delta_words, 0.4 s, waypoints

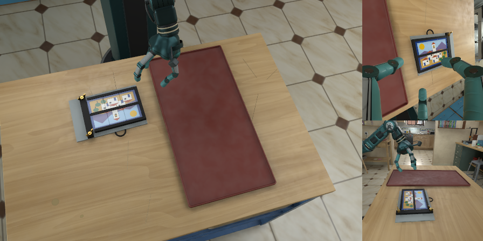R -52 891 581, -41 83 -36, -88 -27 39, 85, tips 0 -51 153, 43 25 153, -44 26 152. Base. Camera 1028, 5 90 43, 100 -5 0

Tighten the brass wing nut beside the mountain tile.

R right 3 up 8 away 2 tipaway 1 ccw 2 open 1t500500500i501500500m501500500
